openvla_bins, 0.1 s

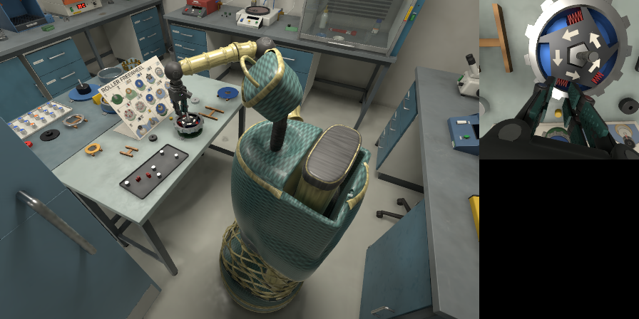R -318 -263 1250, -3 68 74, -68 53 -51, 25. Base. Camera 837, 2 -68 -74

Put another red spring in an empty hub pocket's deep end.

128 125 125 128 128 128 73 128 128 128
